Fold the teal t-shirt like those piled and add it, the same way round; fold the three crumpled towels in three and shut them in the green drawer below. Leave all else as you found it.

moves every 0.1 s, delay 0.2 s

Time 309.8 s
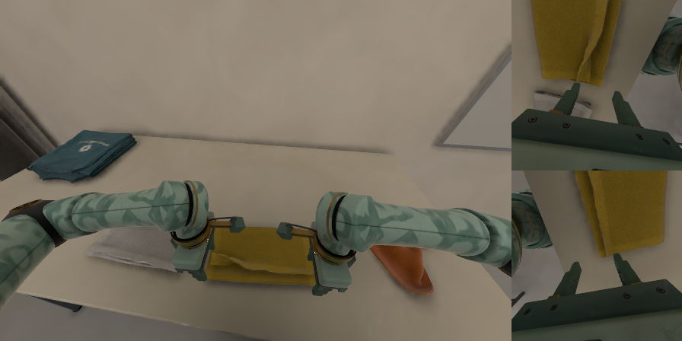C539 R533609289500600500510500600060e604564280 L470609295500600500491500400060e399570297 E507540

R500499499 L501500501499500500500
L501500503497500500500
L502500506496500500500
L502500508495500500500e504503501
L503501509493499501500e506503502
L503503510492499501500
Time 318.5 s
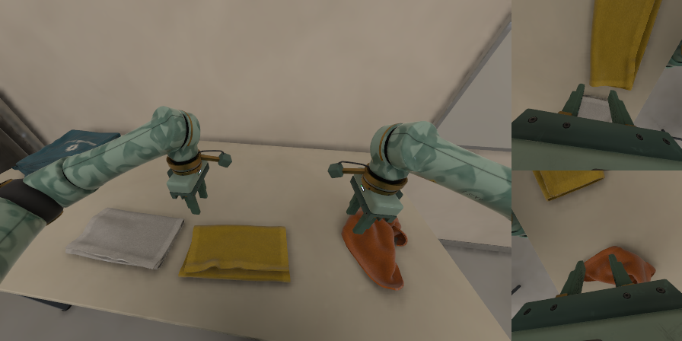C539 R561592312500600500514500599044e616553271 L462592325500600500487500401044e395559300 E507540

L501499499 B500441498
B501440499
B501439499
B500439498
B500441498
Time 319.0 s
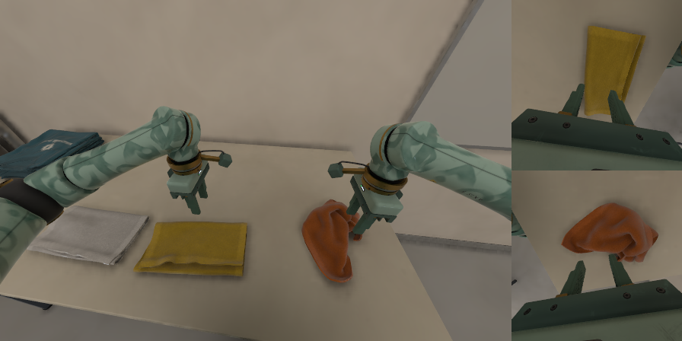C539 R561592312500600500514500599044e615553271 L462592325500600500487500401044e394559300 E507540

B500445498
B501449499
B501455499
B500461499
B500467498
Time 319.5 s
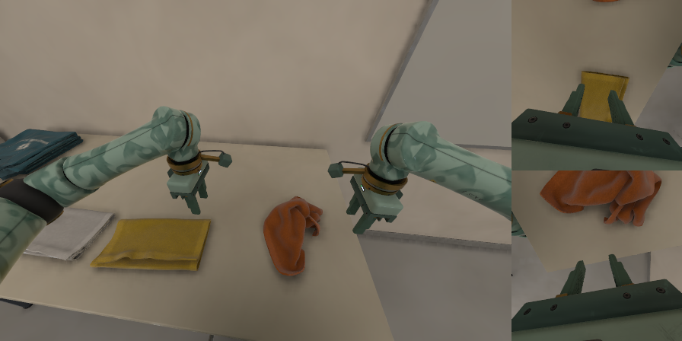C539 R561592312500600500514500599044e615553271 L462592325500600500487500401044e395559300 E507540

B500475499
B500483500
B500491500
hold
hold
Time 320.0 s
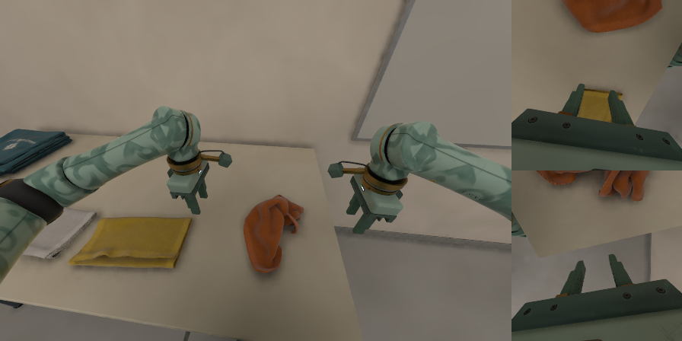C539 R561592312500600500513500599044e617553270 L462592325500600500487500401044e397559300 E507540

hold
hold
hold
R498500499501502501500
R495500498501504501500
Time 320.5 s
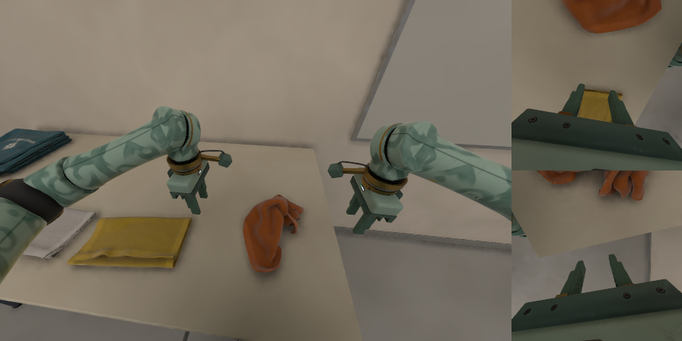C539 R561592312500600500514500599044e618553270 L462592325500600500487500401044e398559300 E507540

R494500497501506502500
R492500496502507503500
R490501496503510503500
R489502496504512503500
R487503496504513504500
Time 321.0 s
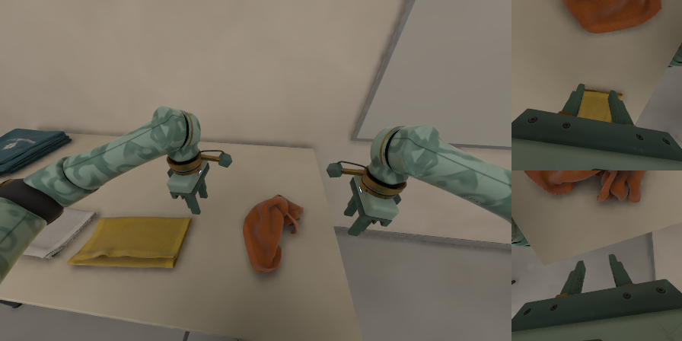C539 R558592311496600503524498597044e618553270 L462592325500600500487500401044e398559300 E507540

R486503496504514505500
R485503497505516506500
R486504498505516506500
R486505498505516506500
R487505499505516505500
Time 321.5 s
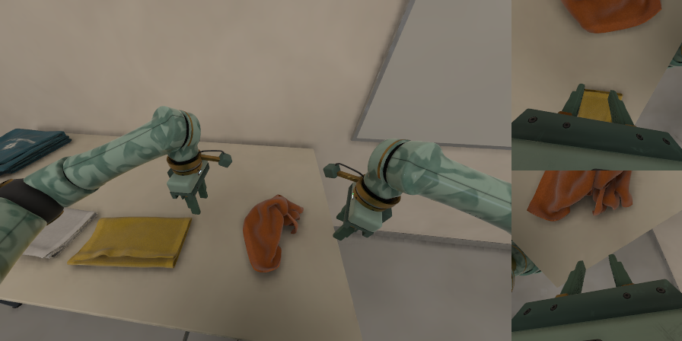C539 R551594310490599513549493587044e618555269 L462592325500600500487500401044e398559300 E507540

R487505500504516505500
R488506500504516506500
R488507500505516506500e496512500
R489507501505516505500e495512501
R489507501505515505500
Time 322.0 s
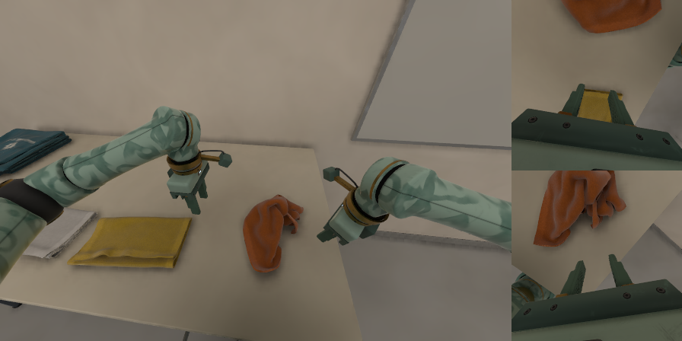C539 R544598310486596526574493567044e617559269 L462592325500600500487500401044e398559300 E507540

R490507501505516505500
R490507502505516505500
R491507502505516505500
R491508502505516505500
R492508502505515505500
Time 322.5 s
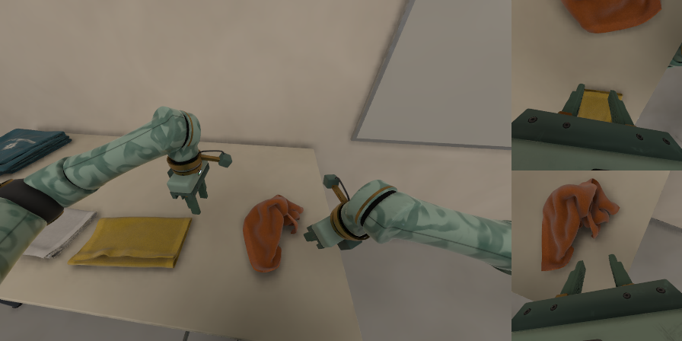C539 R539601311487592538590495544044e614565271 L462592325500600500487500401044e398559300 E507540

R493509502504514504500
R493509503504513503500
R494510506505512501500
R495511507505511500500
R495512509505511500500
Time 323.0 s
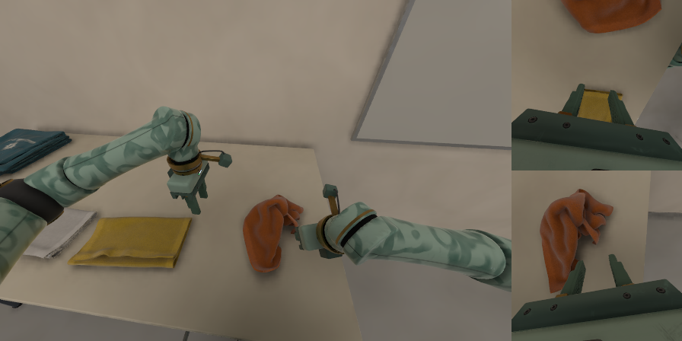C539 R534607313493587550599500515044e609570273 L462592325500600500487500401044e398559300 E507540

R496512510505510500500
R497511510504509500500
R497510509504508500500
R498509507503507500500
R499507506503506500500
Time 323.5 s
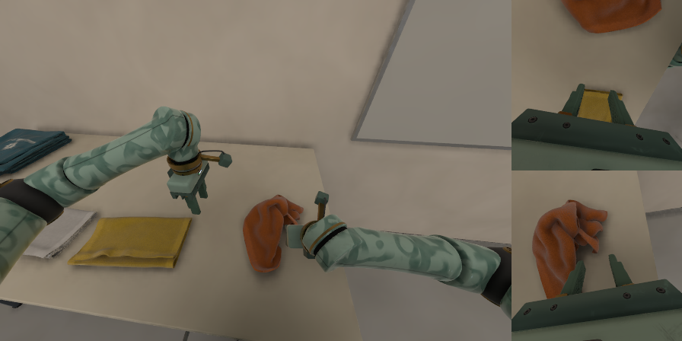C539 R532613318503582557600499496044e602577275 L462592325500600500487500401044e398559300 E507540

R499506505502504501500
R499504503501503500500
R500502501
hold
hold
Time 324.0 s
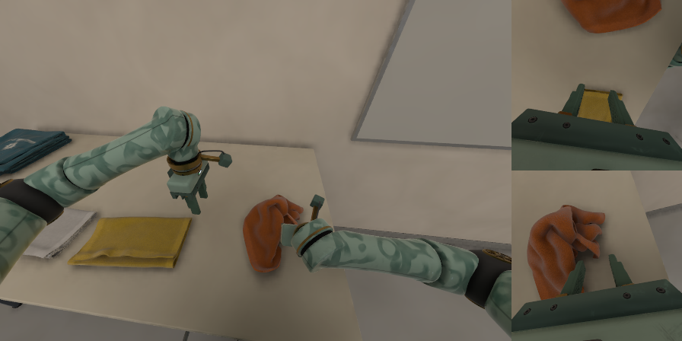C539 R531617321508580560599500487044e598580276 L462592325500600500487500401044e398559300 E507540

hold
R500503502
R500506505
R500509507501500501500
R500511508
R501511509
R501511509
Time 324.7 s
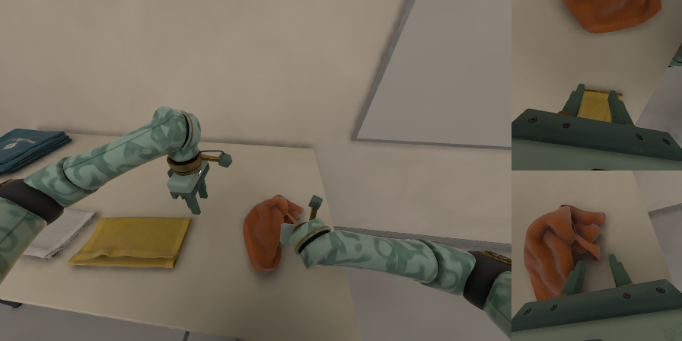C539 R531620323508580560599500487044e598581275 L462592325500600500487500401044e398559300 E507540

R500510507
R500508505
R500504503
hold
hold
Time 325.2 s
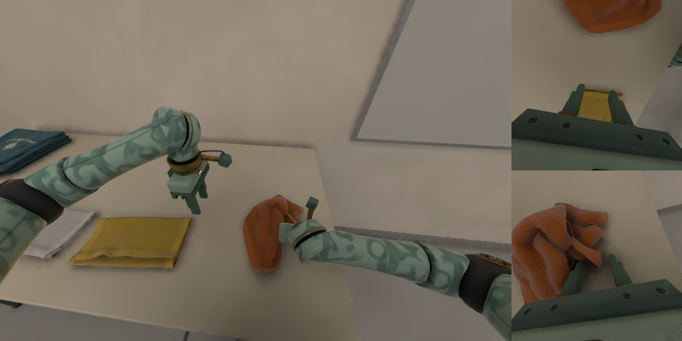C539 R532625328508579560599500487044e597582275 L462592325500600500487500401044e398559300 E507540

hold
R500499499500500500492
hold
R500499500500501500492
hold
R500500500500500500492
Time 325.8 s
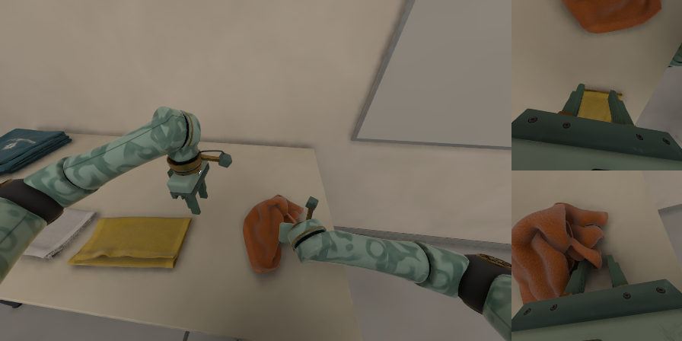C539 R532626328508579560599500487036e597582275 L462592325500600500487500401044e398559300 E507540

hold
R500500499500500500492
hold
R500499499500500500495
hold
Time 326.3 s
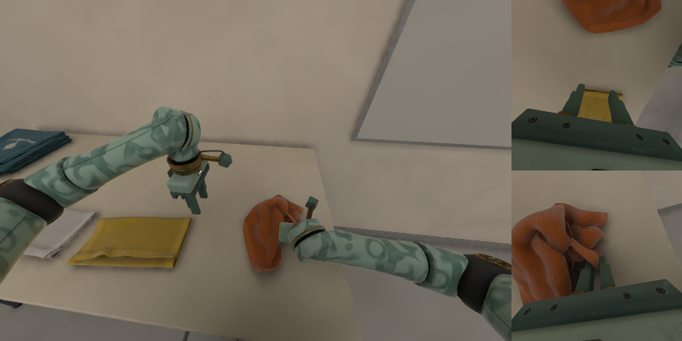C539 R532626328508579560599500486011e597582275 L462592325500600500487500401044e398559300 E507540

R500499500500500500497
hold
hold
hold
hold
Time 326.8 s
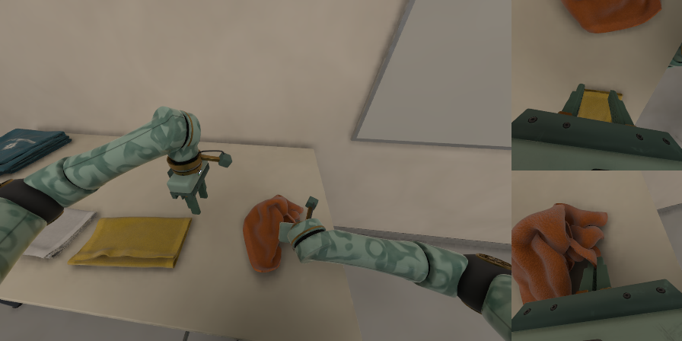C539 R532626328508580560599500486003e597582275 L462592325500600500487500401044e398559300 E507540

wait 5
R500496500500499500500
R499492500500497499500
R499487500500496497500
R498483501500495496500
R497479502499494495500
R497476502499493494500
R497472502499492494500e499481513
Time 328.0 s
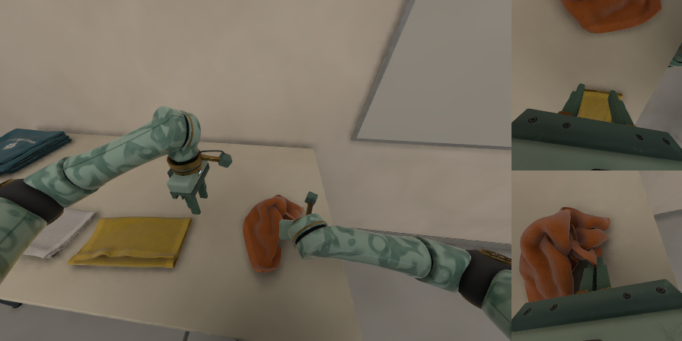C539 R531621328508579560600497492003e597580277 L462592325500600500487500401044e398559300 E507540

R497468503500491493500
R497465504500490492500
R496463504500489491500
R496462505501489490500
R497462506502490490500
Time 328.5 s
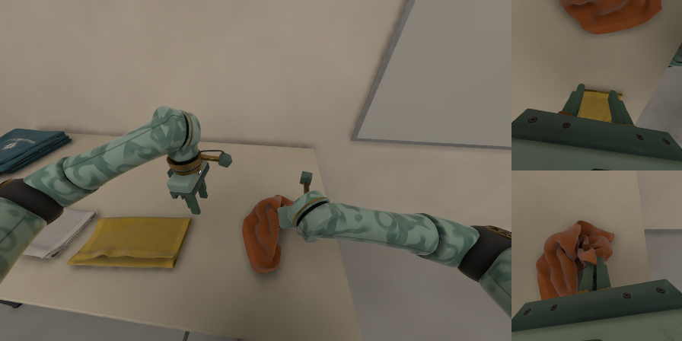C539 R529605330508579561599485507003e596570283 L462592325500600500487500401044e398559300 E507540

R497461506503490490500
R496461506503490490500
R496462507503490490500
R497462507503489490500
R497461507503489490500
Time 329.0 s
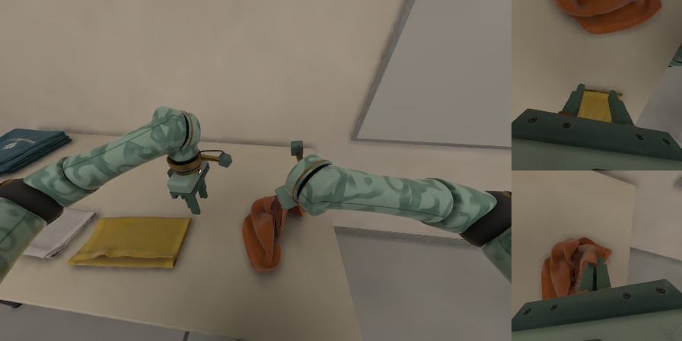C539 R528586333510576564592468524003e593555290 L462592325500600500487500401044e398559300 E507540

R497461507503490490500
R497462507503490489500e494479504
R497461507503490490500e494482503
R498461506503490490500
R499461506503490490500
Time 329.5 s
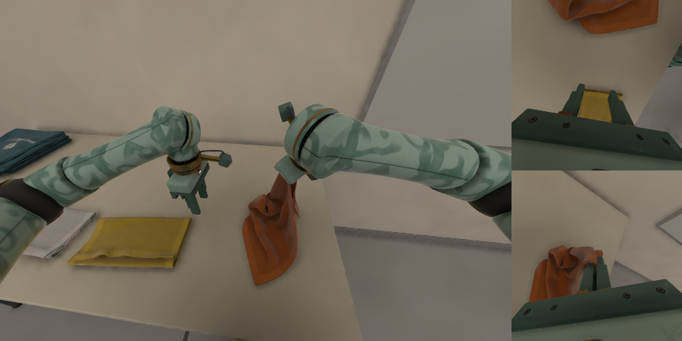C539 R526563337511570570576449540003e590542293 L462592325500600500487500401044e398559300 E507540

R499461506505491489500
R499461505507493489500
R500460505508494489500e492482500
R500460505508495489500
R500460505508495489500e496478497
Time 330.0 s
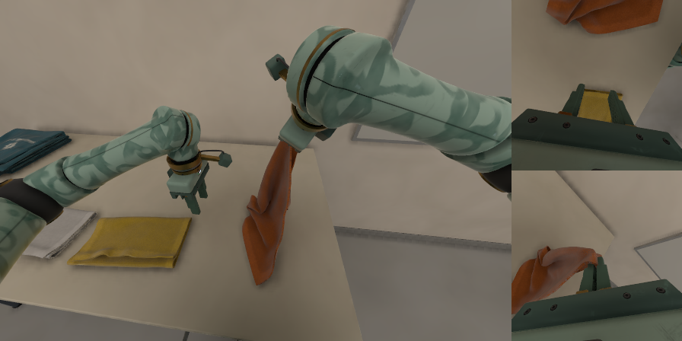C539 R525542340512562577557432546003e587530293 L462592325500600500487500401044e398559300 E507540

R500459504509495489500e497475495
R500459504509495490500
R500459504508495490500
R500459505508495489500
R500460504509495489500e492495501
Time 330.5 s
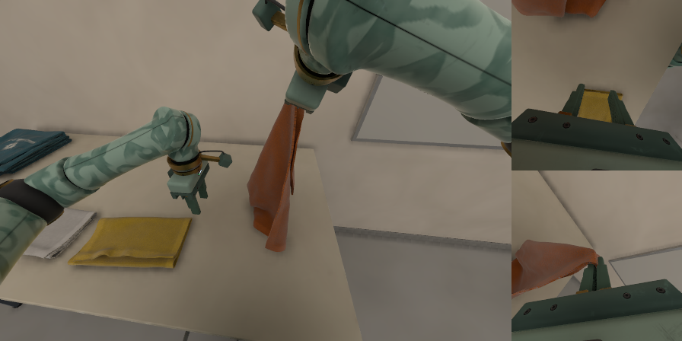C539 R525522343515549586539417541003e584519292 L462592325500600500487500401044e398559300 E507540

R500462503509495490500
R500464503508496490500
R500468502507496491500
R499472501506496493500
R500476501505497494500
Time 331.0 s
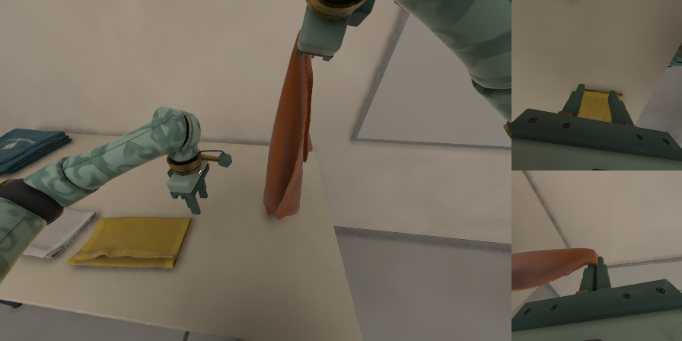C539 R525499346515532593517406530003e581515291 L462592325500600500487500401044e398559300 E507540

R500480501505498495500
R500485501504498496500
R500489500503499497500
R500493499502499498500
hold
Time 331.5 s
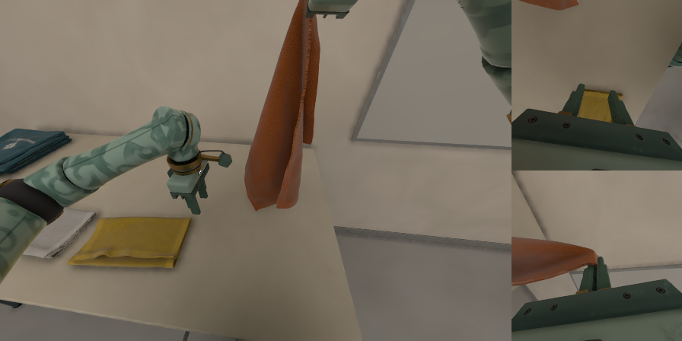C539 R525487347513523596505403523003e579513291 L462592325500600500487500401044e398559300 E507540

hold
hold
hold
hold
hold
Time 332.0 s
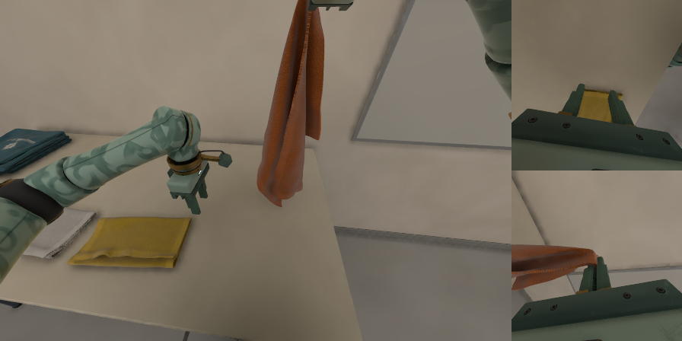C539 R525486346513521597503402521003e579512291 L462592325500600500487500401044e398559300 E507540

hold
hold
hold
hold
hold
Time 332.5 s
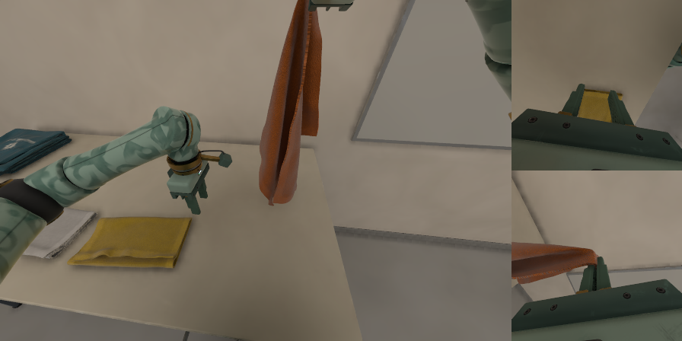C539 R525486346513521597503402521003e579512291 L462592325500600500487500401044e398559300 E507540

hold
hold
hold
hold
hold
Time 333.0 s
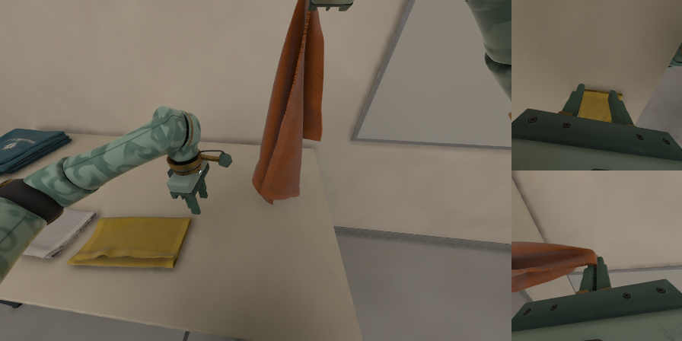C539 R525486346513521597503402521003e579512291 L462592325500600500487500401044e398559300 E507540

hold
hold
hold
hold
hold
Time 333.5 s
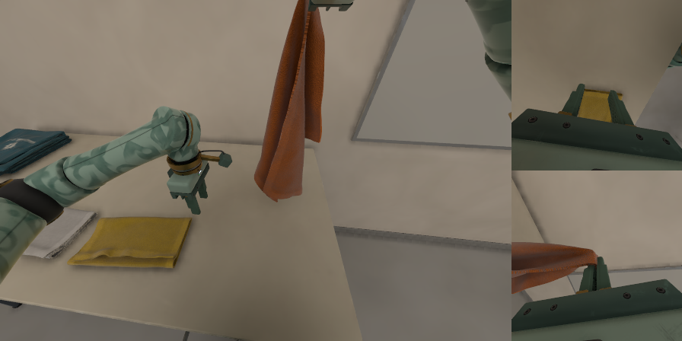C539 R525486346513521597503402521003e579512291 L462592325500600500487500401044e398559300 E507540

hold
hold
hold
hold
hold
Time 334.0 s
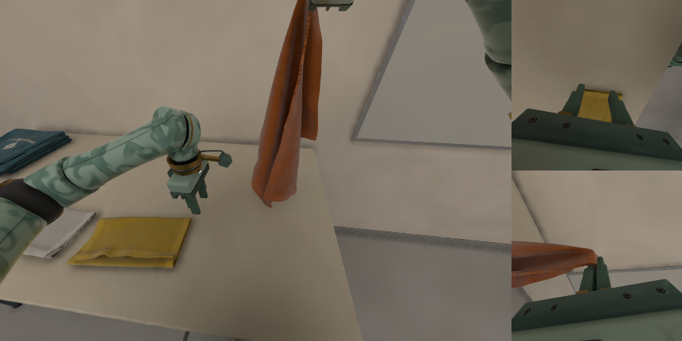C539 R525486346513521597503402521003e579512291 L462592325500600500487500401044e398559300 E507540

hold
hold
hold
hold
hold
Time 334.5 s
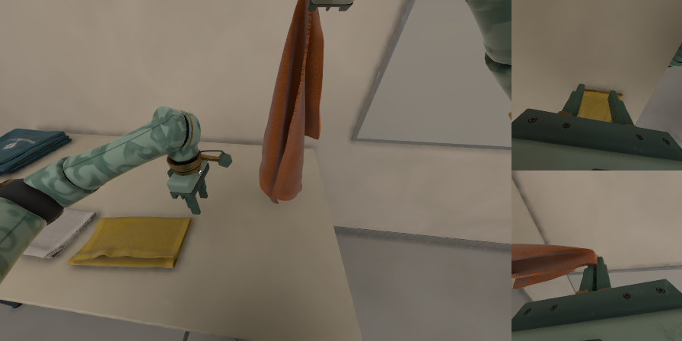C539 R525486346513521597503402521003e579512291 L462592325500600500487500401044e398559300 E507540

hold
hold
hold
hold
hold
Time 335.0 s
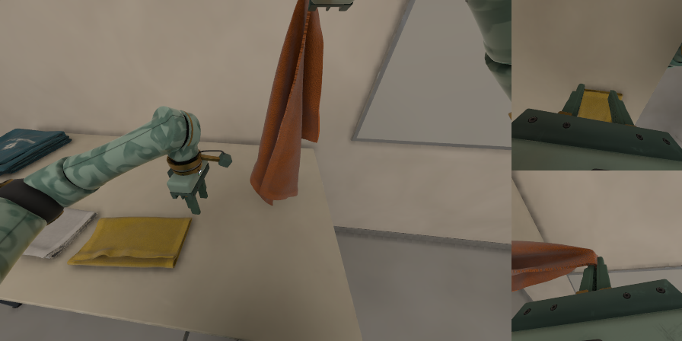C539 R525486346513521597503402521003e579512291 L462592325500600500487500401044e398559300 E507540

hold
hold
hold
hold
hold
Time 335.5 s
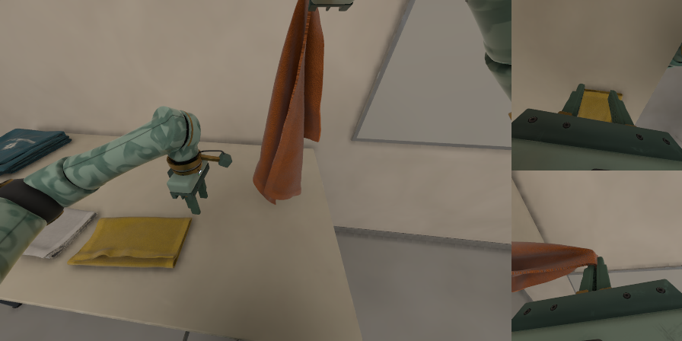C539 R525486346513521597503402521003e579512291 L462592325500600500487500401044e398559300 E507540

hold
hold
hold
hold
hold
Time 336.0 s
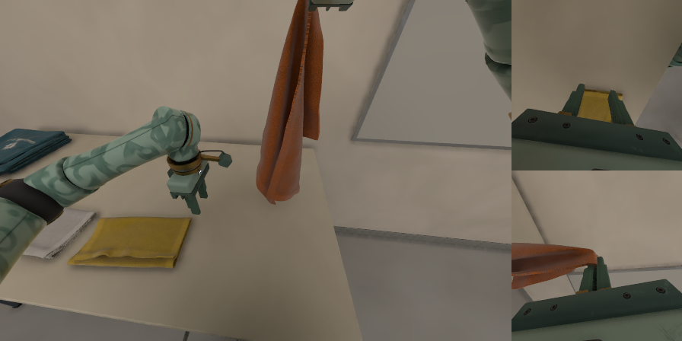C539 R525486346513521597503402521003e579512291 L462592325500600500487500401044e398559300 E507540

hold
hold
hold
hold
hold
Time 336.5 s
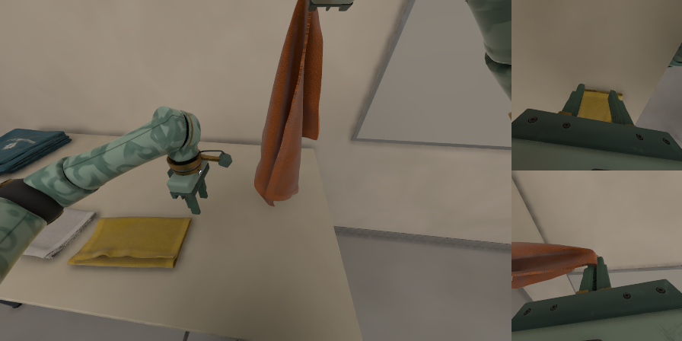C539 R525486346513521597503402521003e579512291 L462592325500600500487500401044e398559300 E507540

hold
hold
hold
hold
hold
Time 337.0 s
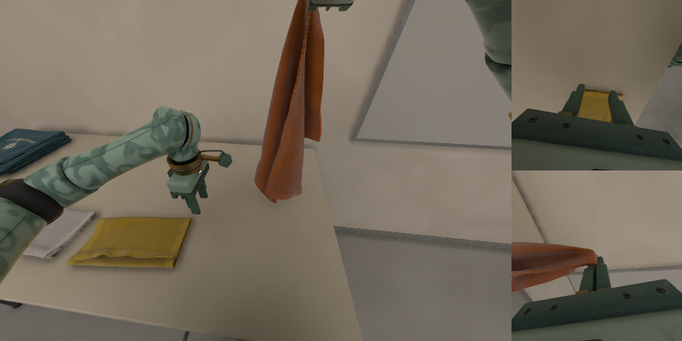C539 R525486346513521597503402521003e579512291 L462592325500600500487500401044e398559300 E507540

hold
hold
hold
hold
hold
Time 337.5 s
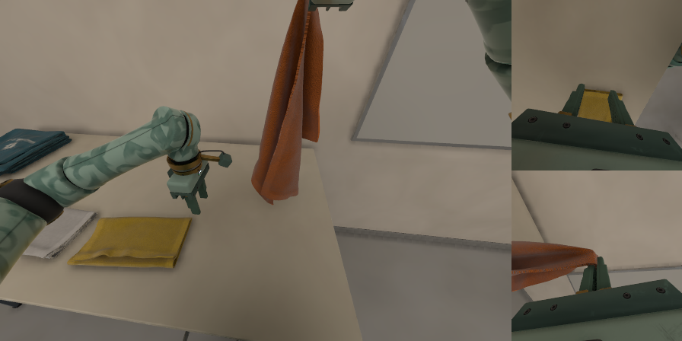C539 R525486346513521597503402521003e579512291 L462592325500600500487500401044e398559300 E507540

hold
hold
hold
hold
hold
